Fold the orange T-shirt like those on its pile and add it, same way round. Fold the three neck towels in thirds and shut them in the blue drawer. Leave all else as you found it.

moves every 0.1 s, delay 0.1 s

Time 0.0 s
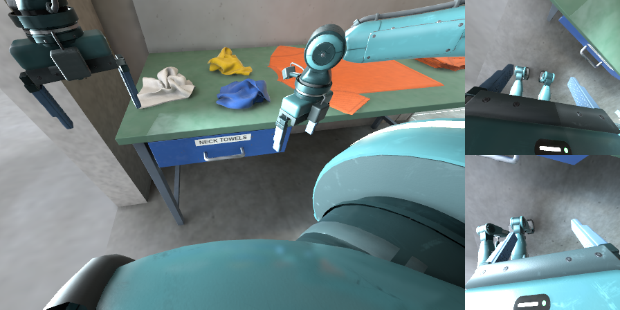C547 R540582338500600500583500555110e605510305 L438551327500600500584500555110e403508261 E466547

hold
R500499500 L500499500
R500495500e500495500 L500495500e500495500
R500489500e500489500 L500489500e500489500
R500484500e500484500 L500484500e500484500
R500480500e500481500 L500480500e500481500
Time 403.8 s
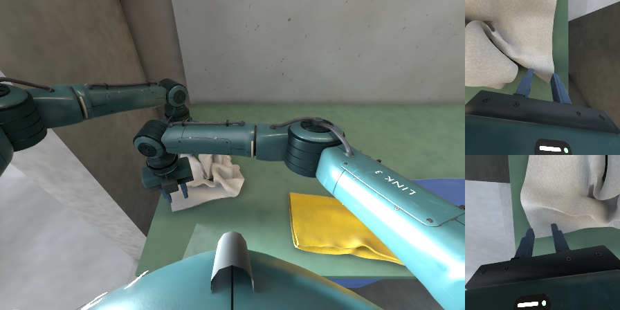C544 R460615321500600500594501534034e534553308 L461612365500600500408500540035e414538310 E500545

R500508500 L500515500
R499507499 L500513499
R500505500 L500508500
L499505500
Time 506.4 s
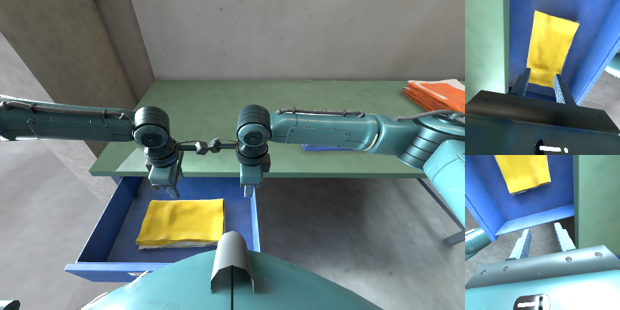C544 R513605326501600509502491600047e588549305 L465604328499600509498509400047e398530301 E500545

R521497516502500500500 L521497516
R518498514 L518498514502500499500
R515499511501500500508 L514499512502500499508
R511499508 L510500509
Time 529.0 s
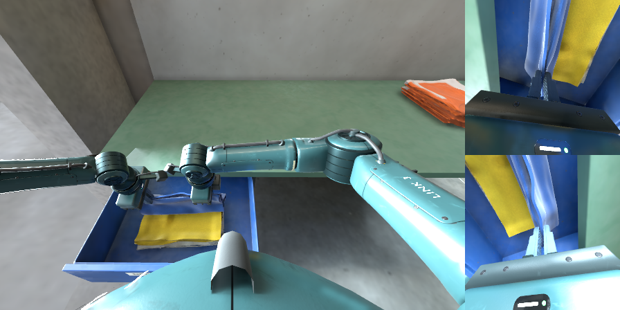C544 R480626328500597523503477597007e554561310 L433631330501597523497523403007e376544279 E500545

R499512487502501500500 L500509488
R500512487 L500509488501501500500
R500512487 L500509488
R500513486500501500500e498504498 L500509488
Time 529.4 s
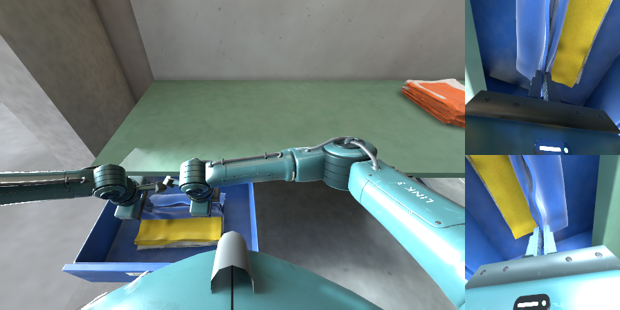C544 R480631322501597524503476597007e554564308 L433635324501597524496524403007e375546277 E500545

R500512487e497504498 L500509488
R500512487 L500508488
R500512486 L500508488500501500500
R500512486500501500500 L500508487
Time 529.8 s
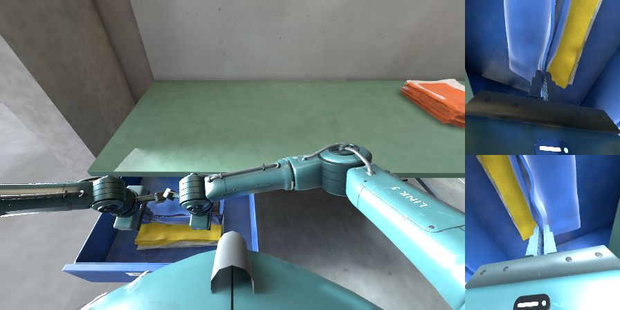C544 R480636317501597524504476597007e553566308 L433638320501597524496524403007e375548275 E500545

R500511486 L500508488500501500500
R500510487 L500507488
R500509488499500500500 L499506489499500500500
R500508490498500500500 L499504490498500501500
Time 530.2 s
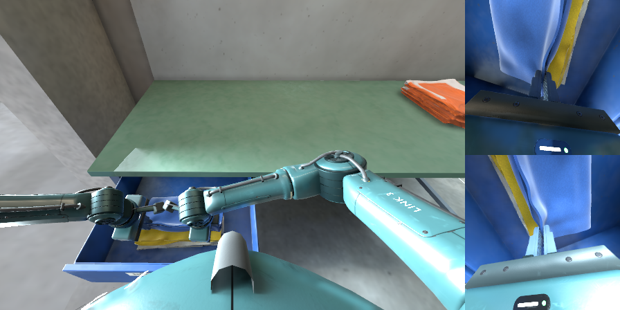C544 R479641310501597523505477597007e552571306 L432642314501597523495523403007e374550273 E500545

R500506492 L500503492
R500504494499500500500 L501503494499500500500
R500502495 L500502495
R500501498
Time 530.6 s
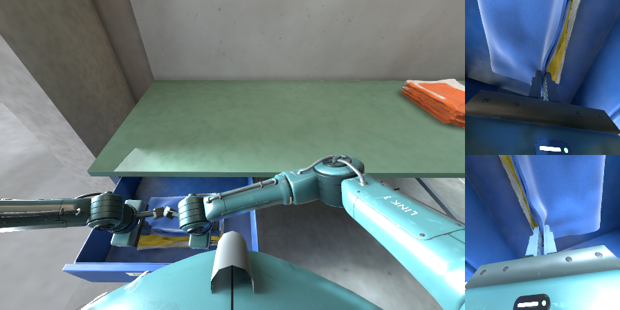C544 R479643307501598521505479598007e552572305 L433643311501598521495521402007e374550273 E500545

hold
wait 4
R499500500
hold
hold
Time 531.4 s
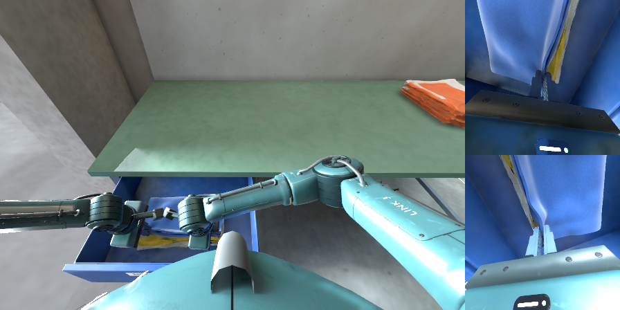C544 R479643307501598521505479598007e552572305 L432643311501598521495521402007e373550273 E500545

hold
R500500499497501500513 L500500499497501500513
R500500497495501500500 L500500497495501500500
R500501496493501500500 L500500495493501500500
R500501494491501501506 L500500494491501500506
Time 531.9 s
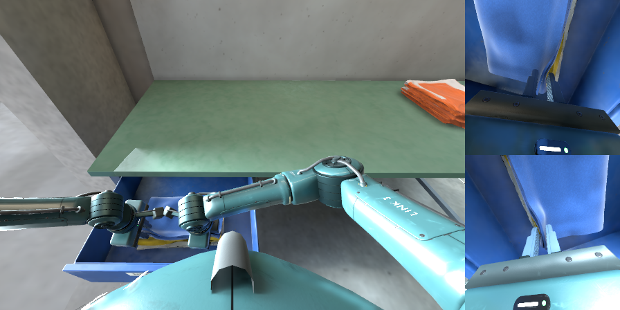C544 R479643306501599516506484598020e552573305 L433643310501599516494516402020e374550274 E500545

R500500494490502501500 L500500493490501501500
R500500493490501501500 L500500493490501501500
R500500493490500501500 L500500493490501501500
R500500493490500501500 L499499493490500500500
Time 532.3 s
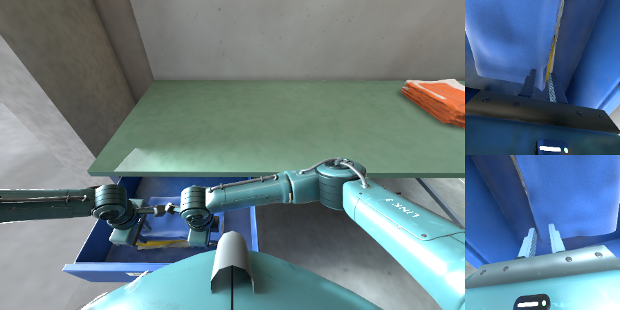C544 R479643304500600504508496600025e553574304 L433643307500600503493503400026e375549276 E500545

R500499493490500500500 L500499493490500500500
R500499493490500500500 L500499494490500501500e506498510
R499498492490500501500 L500499492490500501500e506497510
R500498491491500501500 L500498491491500501500
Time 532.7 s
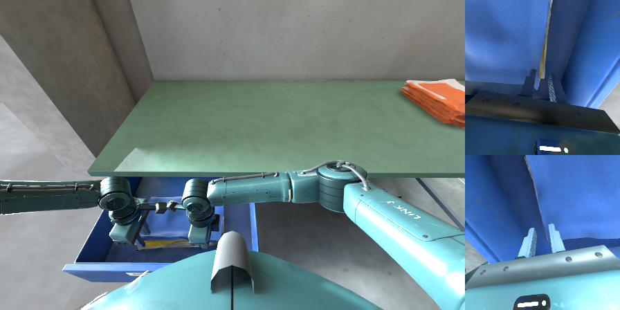C544 R479643301499599488507512599025e554575304 L432643304499599488492488401026e377549279 E500545

R500496492492500501500 L500496492493500501500
R500493495495500500500 L500493496495500500500
R500490498 L499490498
R499487499 L499487500500500500500
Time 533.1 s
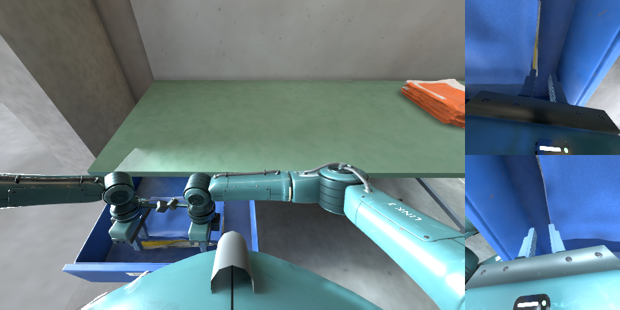C544 R479640298498597477507523597025e554575303 L432640301499597477492477403026e378547281 E500545

R500485500501500500500e501490505 L500486500501500500500
R500485501502500500500 L500486500502500500500
R501485502503500500500 L500486503504499499500
R502483504504499500500 L500485505505498498500
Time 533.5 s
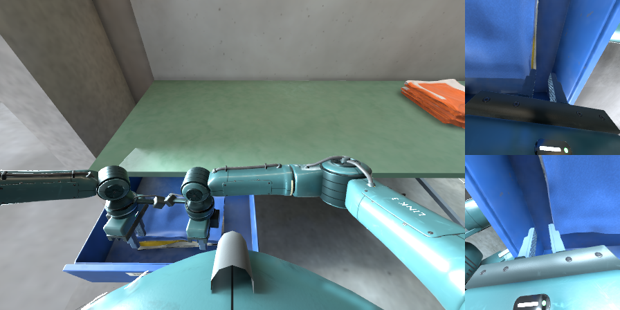C544 R479634298498598479507521598025e555572305 L432634301499598480493480402026e376545278 E500545

R506477507506498500500 L500481508507498497500
R510471510507497499500 L499477510509497496494
R514470513507498499500 L499477511510497495500
R516472513507498500506 L499480510510497495500
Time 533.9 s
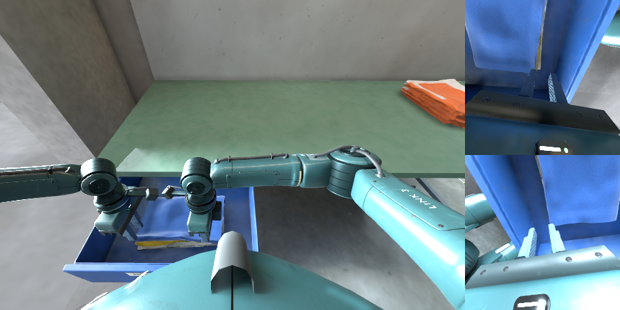C544 R482623301499599488504512599025e559565308 L432625305505599491496491400020e371542270 E500545

R518477512506498500500 L499484509510499495500
R519481511505499500500 L499488506511500494500
R522483511505500499500 L499490505512501493500
R527484511505500499500 L499491505512502493500
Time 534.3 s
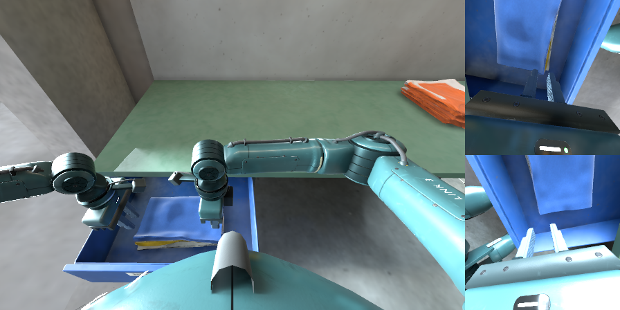C544 R491614307499600498502502600031e567559309 L432619308514599507497508400020e367541259 E500545

R530486510505500500500 L499492505510502493500
R531488510504500500500 L500493504509501493500
R532489510504500500500 L500494503510501494500
R532489509504500500500e531487492 L499494503509501495500
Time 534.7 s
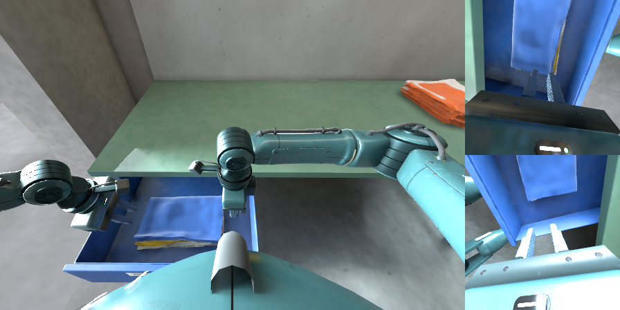C544 R504608311500600505502495600031e581555307 L431615310524594522496524403020e365540249 E500545

R532489509503500499500 L499495503508501495500
R532490509503500499500 L499495503508501495500
R529492509503500500500 L499496502507501496500
R526493507502500500500 L499497502506501496500
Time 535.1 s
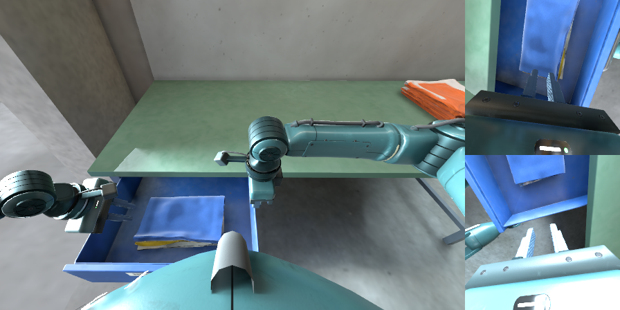C544 R518603315500599510502490599031e594550302 L431613312532589533497536407020e364540242 E500545

R521494506502500500500 L500498502505501497500
R517495505502500500508 L499498502504500497492
R513497504 L500498501503500498500
R510498503 L499499500502500499500
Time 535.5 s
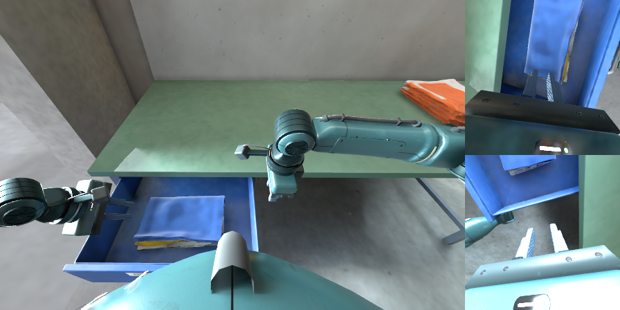C544 R526601317500599513502487599032e600549298 L431612313536585538498542409016e364540239 E500545

hold
L500500500
R500500500
hold
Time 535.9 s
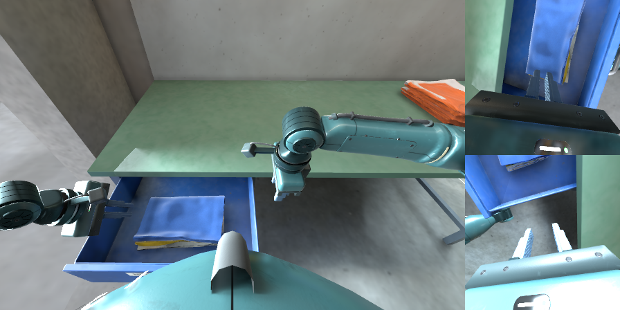C544 R528601318500599513502487599039e602548297 L431612313536584540498543410012e364540237 E500545

hold
hold
L500500499502501499500
L500500496504501499500
L500500493506501498500
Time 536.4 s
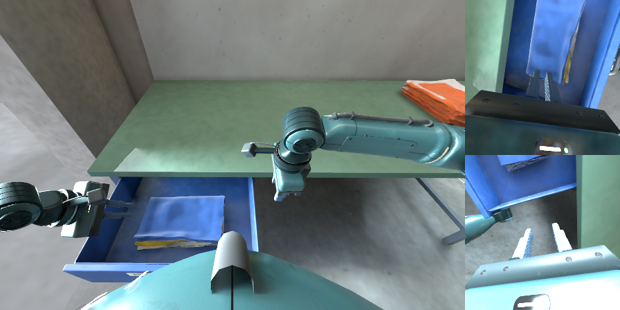C544 R528601318500599513502487599039e602548297 L431612312537583541498545411012e364540237 E500545

L500500491507502498500
L500501489509502497500
L501501487511503496500
Re500499500 L501501486512503497500e504500472
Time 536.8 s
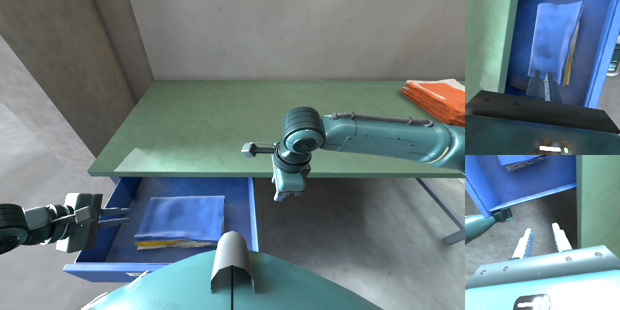C544 R528601318500599513502487599039e602548297 L431612308542576550498556417012e364539229 E500545

L500502486512503497500
L501501486513503496500
L501502485512503496500
L501502485512503496500
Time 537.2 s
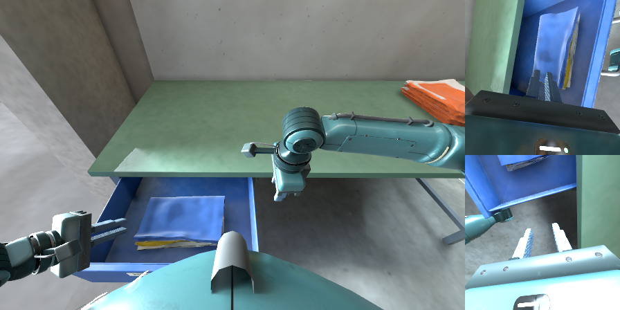C544 R528601318500599513502487599039e602548297 L431613301549561562498572431012e367539215 E500545

L501503484511502497500
L501503482510502497500
L501504478509502498500
L503505475507501499500
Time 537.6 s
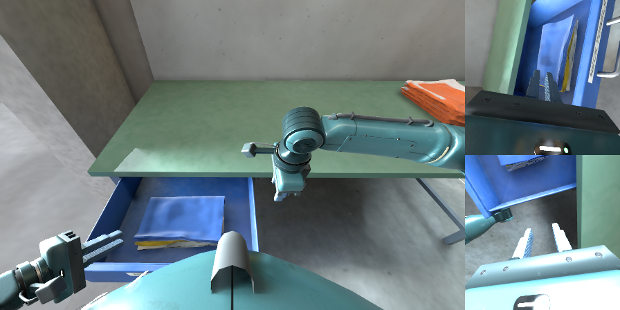C544 R528601318500599513502487599039e602548297 L431614294553550568499581442012e369540208 E500545

L505505474506501499500e502490496
L505506473506501499500e489480525
L503508474505500500500e484481541
L505511476505500500500e484495550
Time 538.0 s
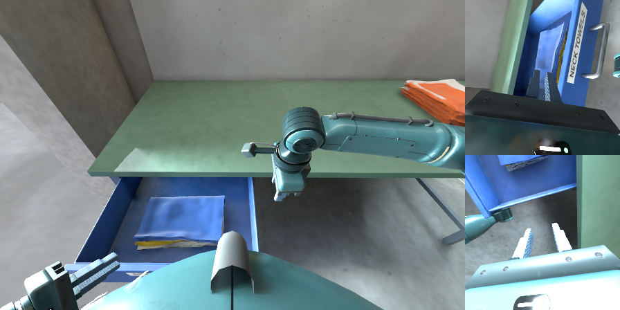C544 R528601318500599513502487599039e602548297 L433617281554542573499587450012e368534213 E500545

L508515478504500500500e486510555
L510520482501499501500
L511522487499498501500
L513524490497498501500
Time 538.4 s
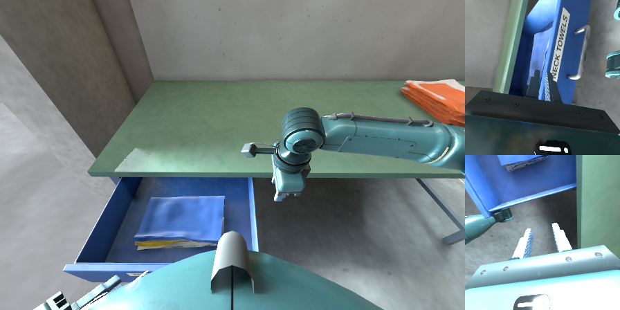C544 R528601318500599513502487599039e602548297 L437626273553541574499588452012e364542236 E500545

L513525494497498501500e504534531
L512523499497498502500e505529519
L510518503497498502500e505522512
L508513506498499501500e504515508
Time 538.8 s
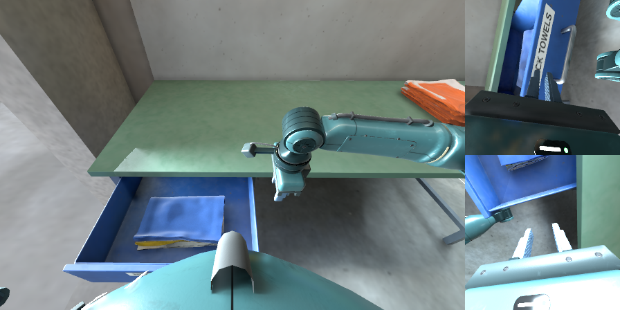C544 R528601318500599513502487599039e602548297 L442635272550545574499586448012e366555246 E500545

L505509506498499500500e503509504
L502504503e501503501
hold
hold
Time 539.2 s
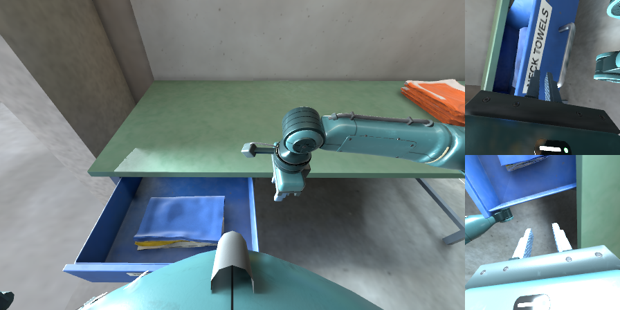C544 R528601318500599513502487599039e602548297 L443638273549547574499585447012e367557247 E500545

hold
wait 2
L500500503
L500500505
L500500506e499498498
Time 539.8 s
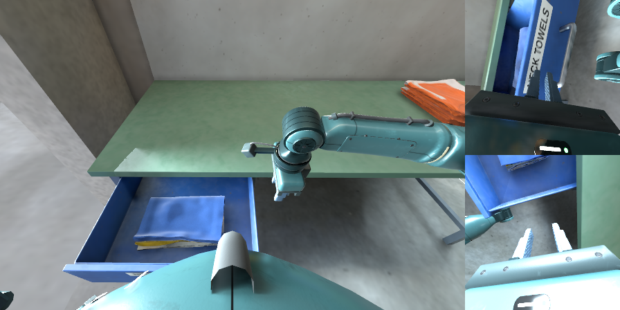C544 R528601318500599513502487599039e602548297 L443637274549546574499585447012e367557247 E500545

L500500507e499498495
L500500507e499498497
L500500508e500499498
L500500510e500500497
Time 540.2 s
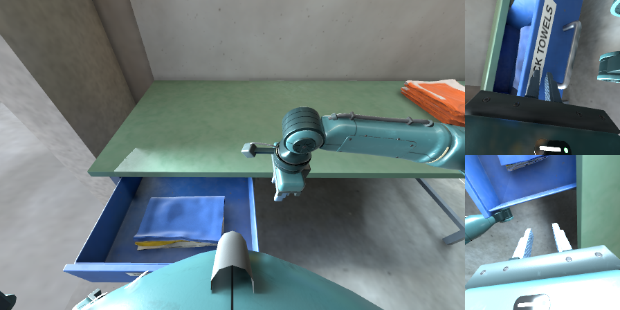C544 R528601318500599513502487599039e602548297 L443638277549547574499585447012e366556246 E500545

L500500512
L500500517
L500500520
L500500523
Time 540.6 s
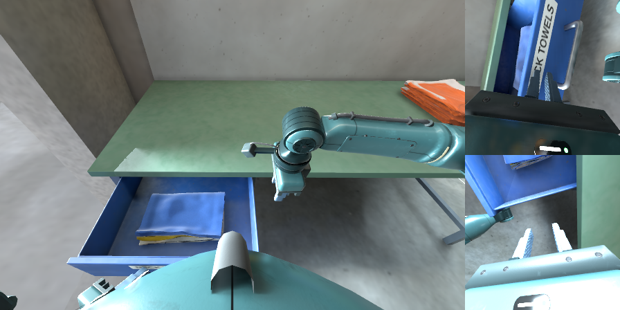C544 R528601318500599513502487599039e602548297 L443637283549547574499585447012e366556246 E500545

L500500525
L500500527
L500500528
L500501529
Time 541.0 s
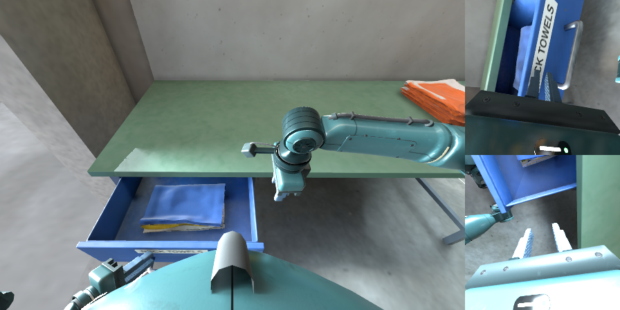C544 R528601318500599513502487599039e602548297 L444637294549547574499585447012e366556248 E500545

L500501530
L500501530
L500501529500500501500
L500501529
